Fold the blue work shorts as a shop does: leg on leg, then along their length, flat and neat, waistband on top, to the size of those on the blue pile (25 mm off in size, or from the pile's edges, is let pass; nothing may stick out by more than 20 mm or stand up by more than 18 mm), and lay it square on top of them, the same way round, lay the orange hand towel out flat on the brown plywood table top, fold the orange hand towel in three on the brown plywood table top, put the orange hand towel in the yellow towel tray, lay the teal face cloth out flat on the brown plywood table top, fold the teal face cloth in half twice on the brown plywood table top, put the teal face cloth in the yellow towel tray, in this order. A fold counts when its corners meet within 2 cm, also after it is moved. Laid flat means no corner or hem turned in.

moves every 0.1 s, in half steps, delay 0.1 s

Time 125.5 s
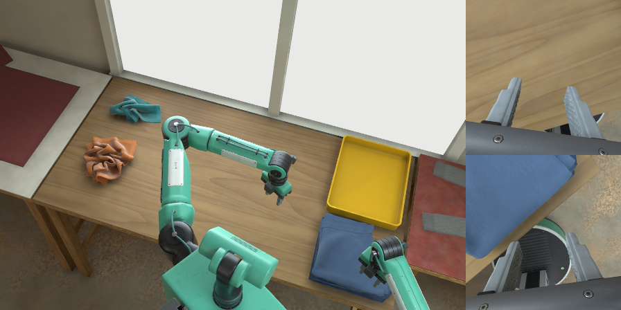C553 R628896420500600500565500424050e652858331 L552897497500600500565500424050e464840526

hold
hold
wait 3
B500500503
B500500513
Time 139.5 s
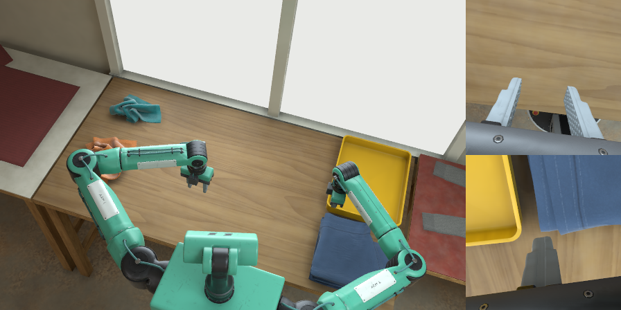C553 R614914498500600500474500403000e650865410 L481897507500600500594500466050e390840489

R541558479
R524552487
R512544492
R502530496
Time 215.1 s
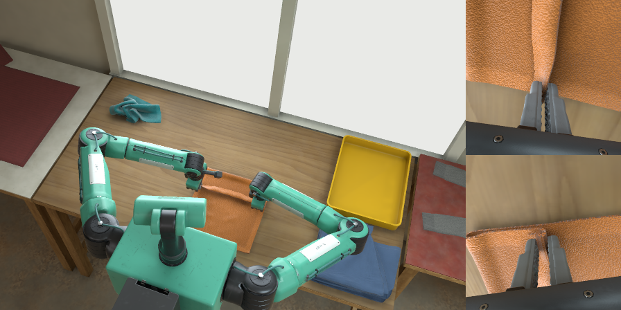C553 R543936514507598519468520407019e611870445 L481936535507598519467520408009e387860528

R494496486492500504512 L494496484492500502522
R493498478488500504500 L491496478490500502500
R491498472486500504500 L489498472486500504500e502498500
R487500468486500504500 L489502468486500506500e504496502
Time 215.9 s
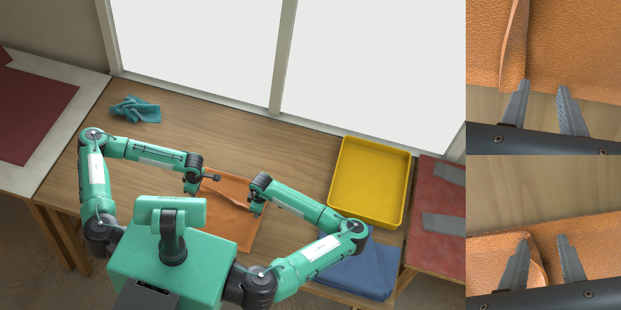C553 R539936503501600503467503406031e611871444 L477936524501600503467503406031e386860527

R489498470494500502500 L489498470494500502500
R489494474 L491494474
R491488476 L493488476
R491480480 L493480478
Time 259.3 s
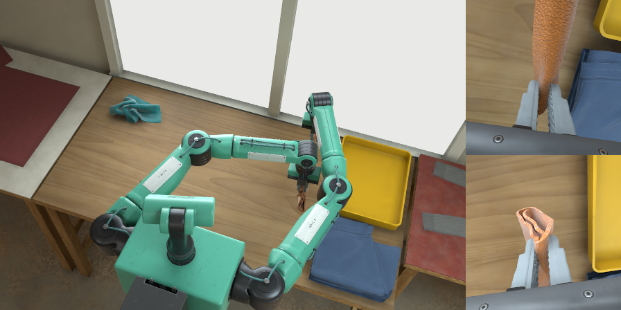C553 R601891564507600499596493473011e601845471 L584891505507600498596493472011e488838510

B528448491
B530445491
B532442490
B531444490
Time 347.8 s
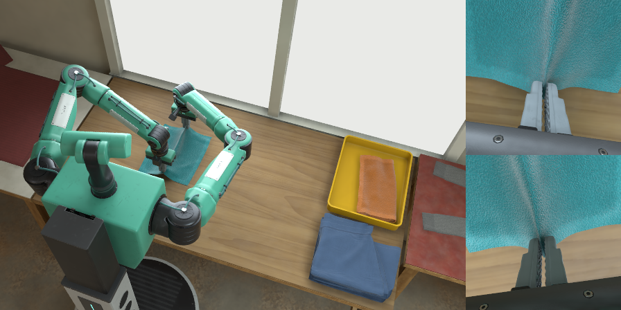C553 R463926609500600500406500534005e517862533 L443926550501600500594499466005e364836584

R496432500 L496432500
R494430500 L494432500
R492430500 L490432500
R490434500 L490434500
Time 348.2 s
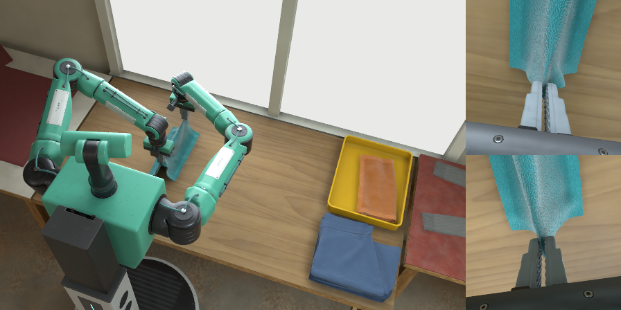C553 R462912609500600500406500534005e517855533 L442912551500600500594499466005e360827583

R490444502 L492444502
R492454502 L492456500
R494470500 L494470500
R498482498 L496482500
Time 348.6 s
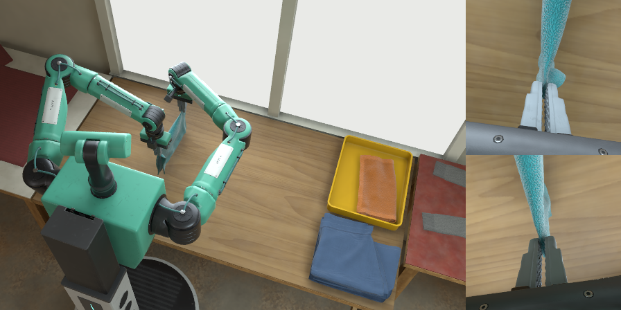C553 R460902610500600500406500534005e516850534 L440902551500600500594499466005e356823582

R500492498
hold
R500498498
hold
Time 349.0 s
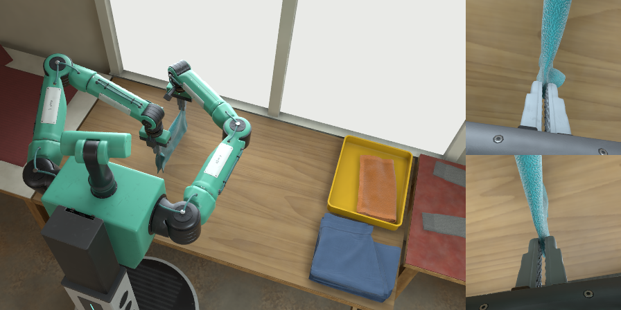C553 R460901610500600500406500534005e516849534 L440901551500600500594500466005e356822582

hold
hold
hold
hold
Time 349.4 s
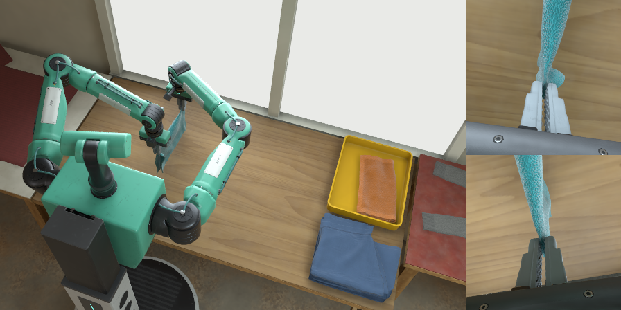C553 R460901610500600500406500534005e516849534 L440901551500600500594500466005e356822582

hold
hold
hold
hold
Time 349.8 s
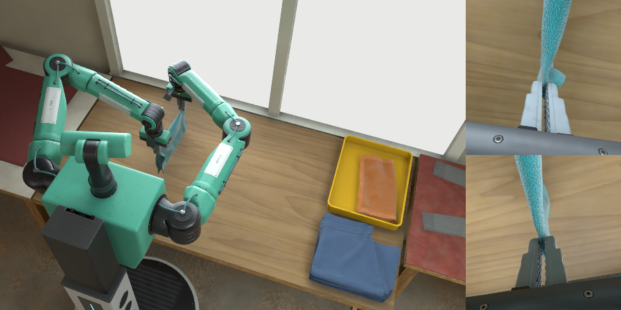C553 R460901610500600500406500534005e516849534 L440901551500600500594500466005e356822582

hold
hold
hold
hold
hold
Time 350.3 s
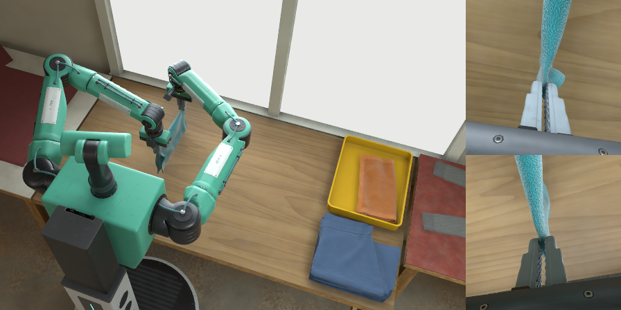C553 R460901610500600500406500534005e516849534 L440901551500600500594500466005e356822582

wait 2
R502502496500498502500 L502502496
R504508496 L506508496500500502500
R510516494502500504500 L512516494502500504500e528502499
R514524492502500504500 L516524492502500506500
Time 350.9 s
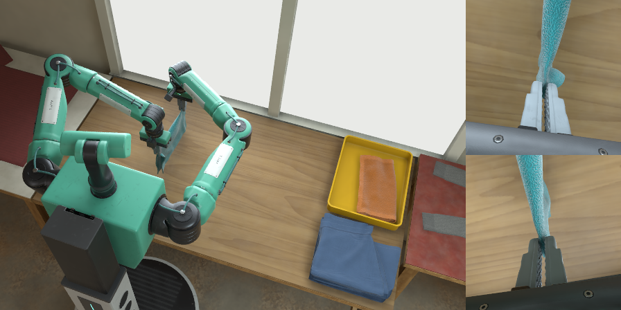C553 R460903609499600500406499534005e517851534 L441903551499600500594500466005e358823582

R522534487502500506500 L524534487502500506500
R528540487502500508500 L530540485504500508500
R534542485502500506500 L536542485
R538540483502500506500 L538542485502500504500
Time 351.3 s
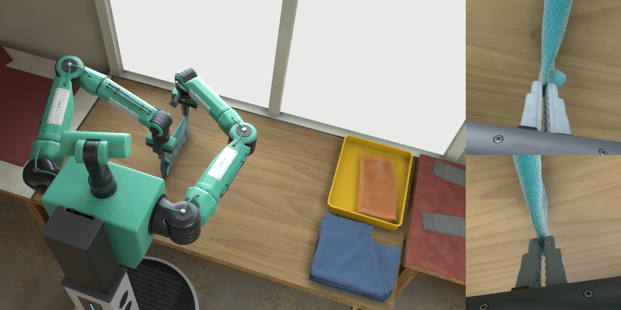C553 R466910608495600502406494534005e524856530 L446910549494600502594506466005e370826581

R540540483 L538540483502500504500
R540536483502500504500 L539538481
R542536483502500504500 L542536483502500504500e558524490
R544536483 L542536483e560522486
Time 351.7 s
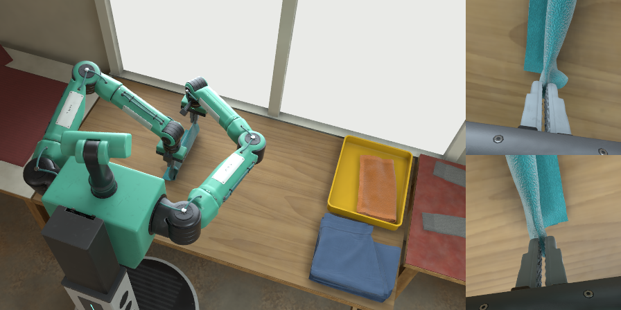C553 R474919604491600503406491534005e532861524 L455919546492600503594509466004e383832580

R541536481 L542534483
R541536481 L542534483500500498500
R542534483500500498500 L542534483
R544534483 L541534481498500496500
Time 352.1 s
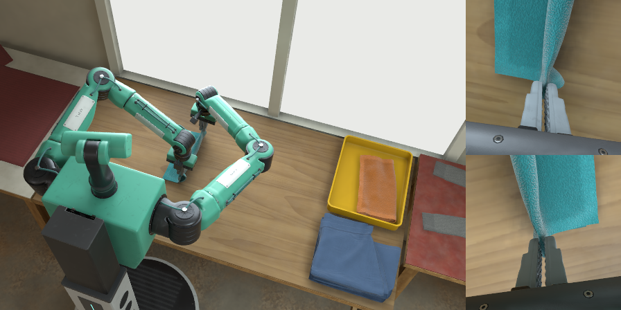C553 R484927601491600503406490533005e538865519 L464927543491600503594510466004e393837577

R543532481498500496500 L543534481498500494500
R545530481498500494500 L544532483498500494500
R538524483498500492500 L540526485498500492500
R532520485496500490500 L532520487498500490500e516522494
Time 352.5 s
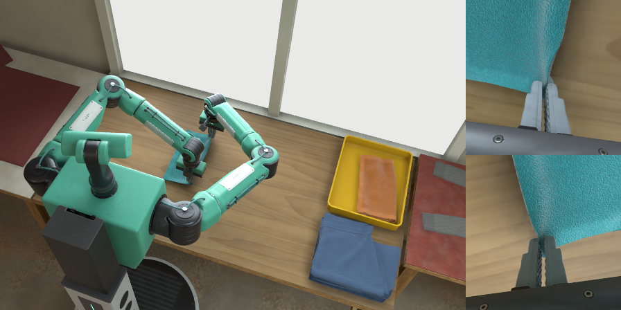C553 R494934598494600502406494534005e542867515 L474934539494600501594506466005e401844575

R520512491496500490500 L520512491498500490500e506512498
R510506494498500492500 L510506494498500492500
hold
R500498498 L500498498
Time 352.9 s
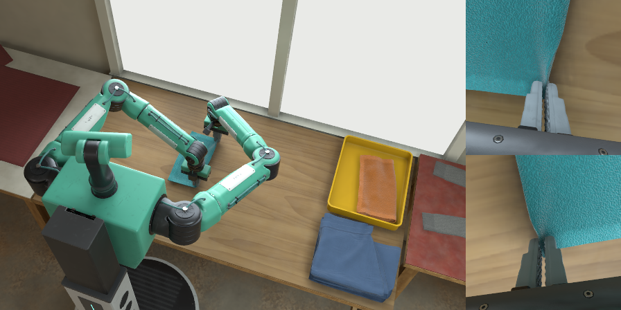C553 R498937596500600500406500534005e542867515 L478937538500600500594500466005e401846574

hold
hold
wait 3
R496498500 L496498500
hold
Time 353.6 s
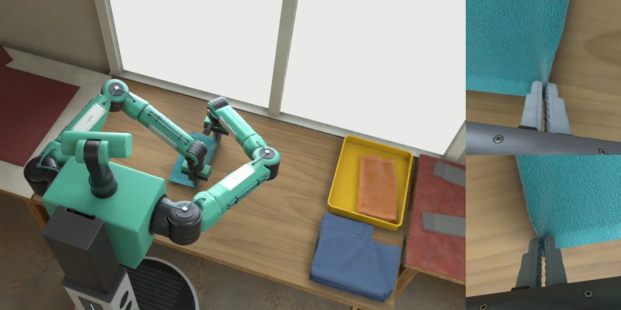C553 R498937596500600500406500534005e542867515 L478937538500600500594500466005e401846574

R496498498
hold
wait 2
R500498498500500500496 L500498498500500500503
R504498498500500500514 L502498496500500500514
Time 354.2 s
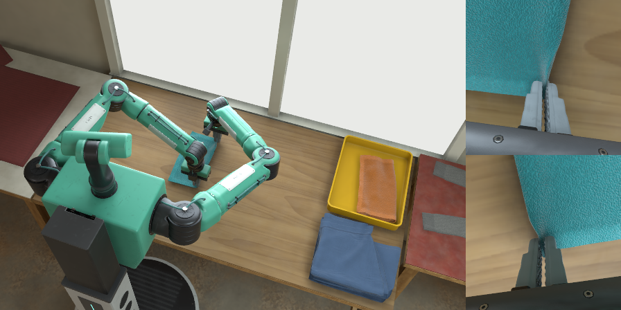C553 R498937596500600500406500534005e542867515 L478937538500600500594500466005e401846574

R508500496 L506500496
R512500494500500500525 L510500494500502500516
R514494494 L512496494
R514486494 L514488494
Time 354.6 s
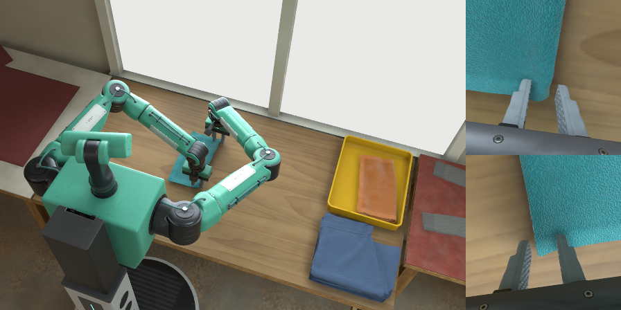C553 R500937595500600500406500534035e543867513 L480937537499600500594500465035e403847573

R512468494 L512470494
R508454496 L508454494
R506446500 L504448492
R508450502 L502452490e498470498
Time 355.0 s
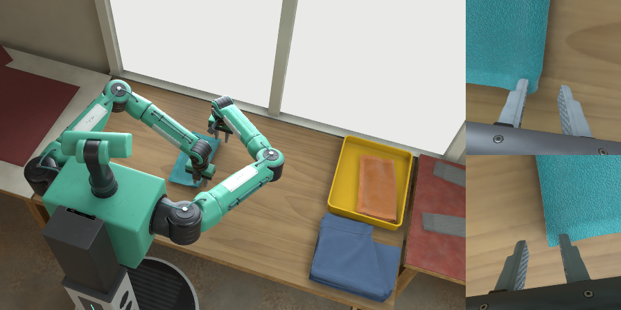C553 R503931595500600500406500534035e545863512 L483930536499600500594500465035e404843573

R506458504 L500458488
R504466506 L498466488
R502476506 L498478492
R500486502 L498486496
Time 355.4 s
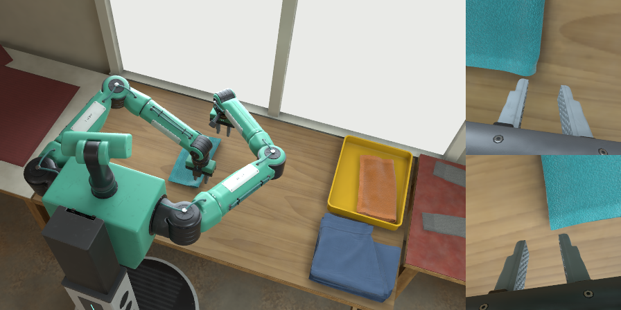C553 R504922596500600500406500534035e546860512 L483922534500600500594500465035e404838572

hold
hold
L496498498
hold
hold
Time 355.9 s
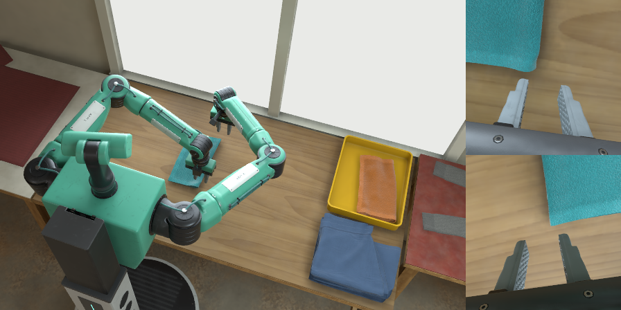C553 R505922596500600500406500534035e546860512 L483921533499600500594500465035e404838572

R500496498500504500500 L494498502500502498500
R502494496500508500500 L490496504500506498500
R504492494502512500500 L480494511500512500500
R508492490502518498500 L473492519500518500500
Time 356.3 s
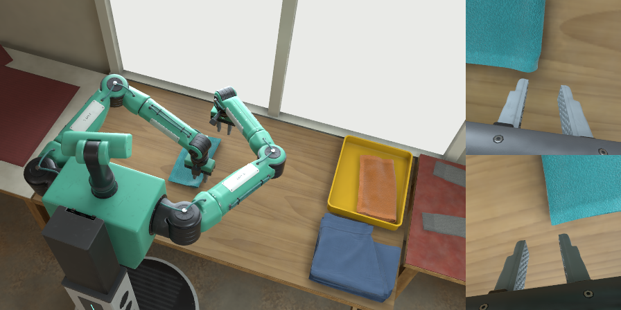C553 R505921596499600500407500537035e547860511 L482921534500600500593500462035e402837573

R510490484500526498500 L463490525500524500500
R511488482500530500500 L457488529500530500500
R511488480500532500500 L455490531500532500500
R509488478500534500500 L457490533500532500500e454492517
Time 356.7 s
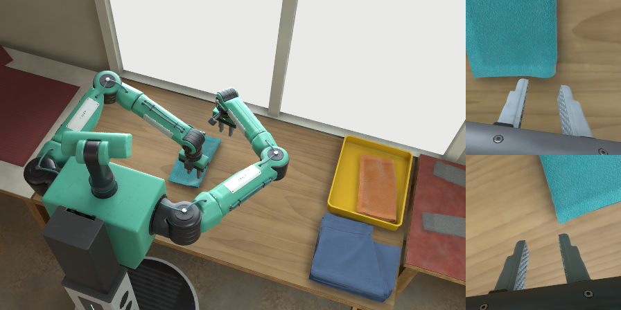C553 R508919593500600501416500554035e550859508 L474919540500600500584500445035e392836578

R505490478500534500500 L459492535500534500500
R503492478500534500500 L463492535500534500500
R499496478498534498500 L463496533500532500500
R497496478498532498500 L465496533500532500500
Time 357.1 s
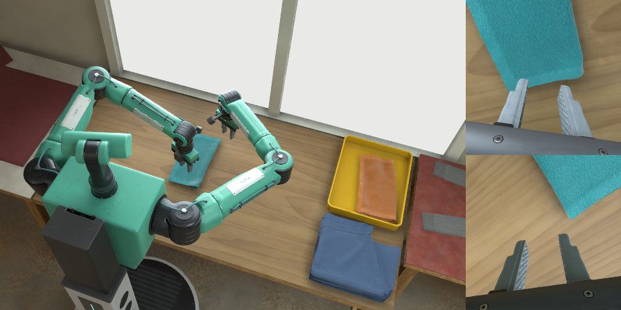C553 R510918588500600501433499574035e553859504 L466918548500600500568500426035e382835581

R491496476500532500500 L467498535500532498500
R489498474500534502500e508498490 L469498535500534498500
R487498470500534502500 L469500537500534498500
R485498468500532502500 L469500539500532498500
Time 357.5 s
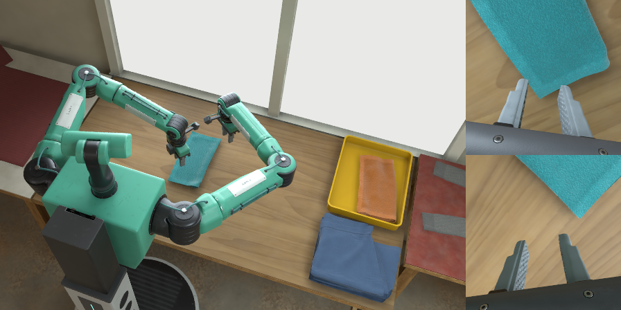C553 R508918583500600500453500588035e555858501 L459918555501600499548499412035e373836583

R481500465500532502500 L469502541500532498500
R481502463500534502500 L471502541502534498500e462502505
R481502463498534502500 L473502539502534498500e468500503
R481504465498534502500 L479502539500534498500
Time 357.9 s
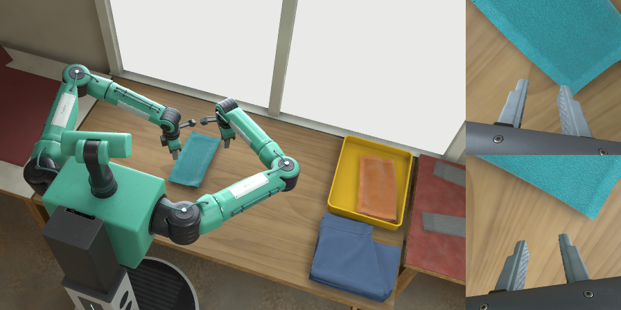C553 R505918576498600501476499597035e558860497 L453919564503600499525499403035e364837584

R479504467500532502500 L483504538500532498500
R479506471500532502500 L489506534500532498500
R481506475498534502500 L497506530500534498500
R479510481498534502500 L507510526500534498500
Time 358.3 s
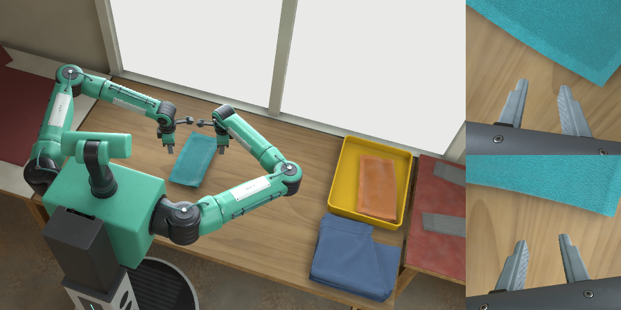C553 R501920569497600501500499600035e559861494 L450920572504600498500498400035e360839585

R466522489500532504500 L523524521500532496500
R454534497500532504500 L536534515502532494500
R452536503500528504500 L538538509502528494500e534528499
R456532505500520504500 L536532505500522496500
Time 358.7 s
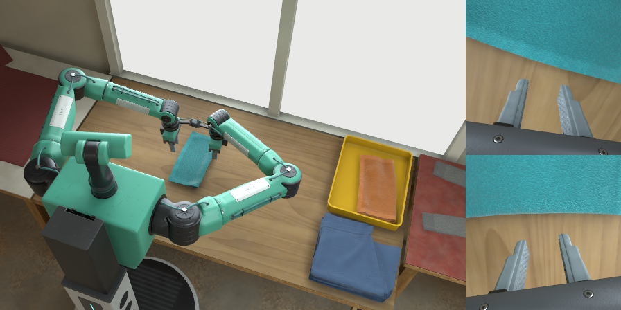C553 R494925568494600502524499597035e557866496 L456926576506600497476499403035e365845585

R468522503500514502500 L526522501500514498500
R480514501500508500500 L516514500502508498500
R490506500500504500500
hold
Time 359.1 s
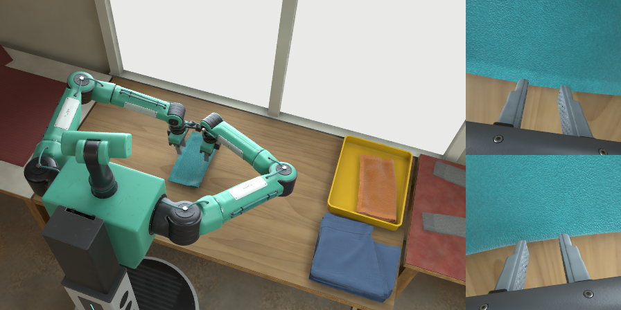C553 R488930569493600502533500594035e555868499 L461930577507600497467500406035e369848585

hold
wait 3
R500498498
hold
hold
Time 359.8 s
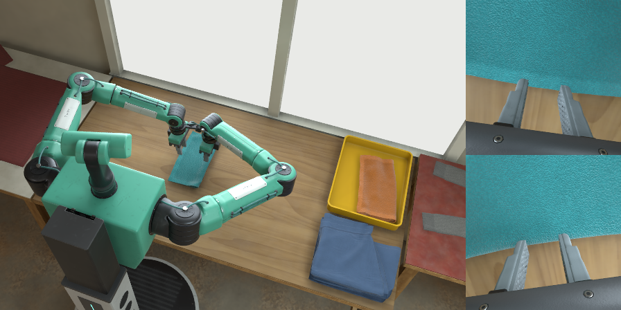C553 R488930569493600502533500594035e555868499 L461930577508600497467500405035e368848585

hold
R498500500 L502502498
R498504500 L506506498
R498512500 L508516498500502500500
R498520502e496506504 L510522500
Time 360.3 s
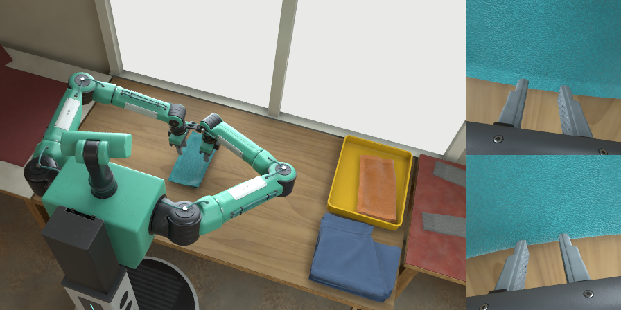C553 R488931569493600502533500594035e555869499 L462931577508600497467500406035e370849584

R496526502e496506504 L508526500
R496524500 L504526498
R496518498 L500522498
R498512498500500502500 L498512498
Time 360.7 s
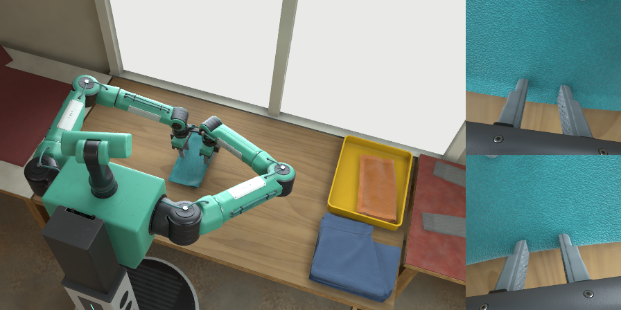C553 R488936569493600502533500594035e554870499 L464937577507600497467500406035e372853584

R498506500 L498504498
hold
hold
hold
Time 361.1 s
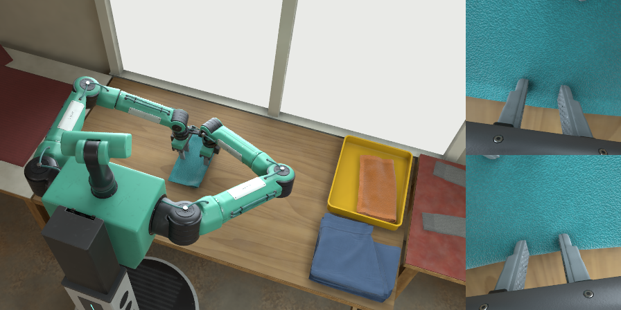C553 R488938570492600502533500594035e554871499 L464939577507600497467500406035e372853584

R498498498
R498502498 L498502498
R498504498 L498504498
R498506498 L500506498
R498506498 L500506498
hold
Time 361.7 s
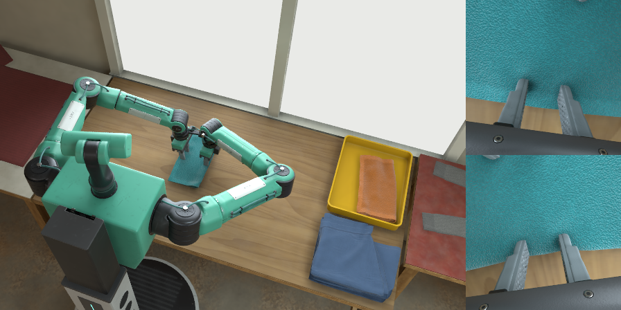C553 R488939569492600502533500594035e554871499 L464939577507600497467500406035e372854584

R498504500
hold
R498504498500500500496 L498506498500500500497
hold
hold
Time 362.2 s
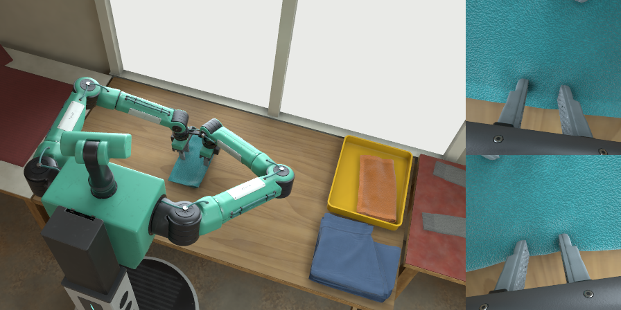C553 R488939570492600503533500594031e554872499 L464939577507600497467500406032e373854584

hold
R498506498500500500495 L498504498498500500495
hold
R498504498 L498506498
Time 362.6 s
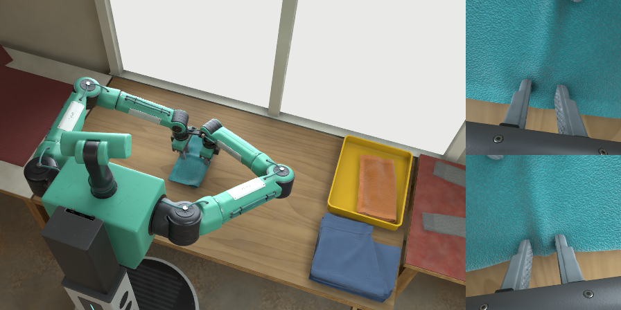C553 R488939570492600503533500594027e554872499 L464939577507600497467500406027e372854584

hold
R498504498500500498495 L498506498500500500494
hold
L498506498
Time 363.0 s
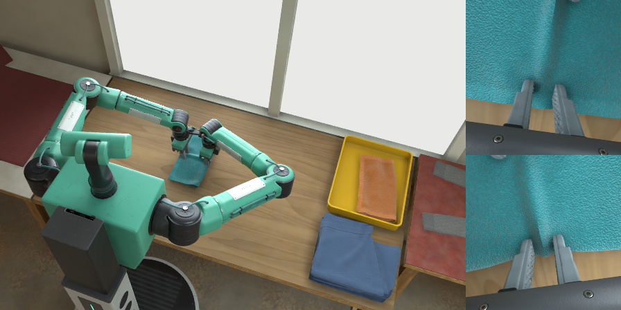C553 R488939570493600503534499594022e554872499 L464939577507600497467500406023e372854584

hold
R498506498498500500495 L498506498500500500495
hold
R500504498
L498504498
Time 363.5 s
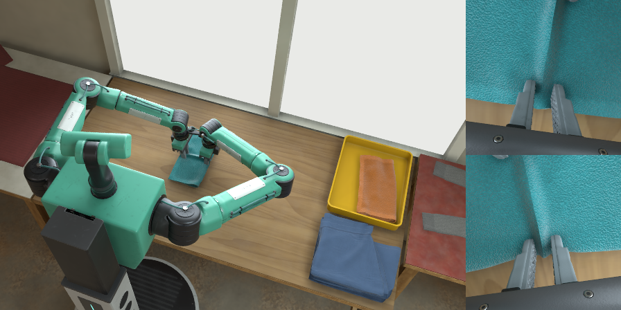C553 R488939570493600503534500594018e554872499 L464939577507600497467500406019e373854584

R498504498500500500495 L498506498500500500494
hold
hold
R500506498
R500506498500500500493 L496506498498500500493
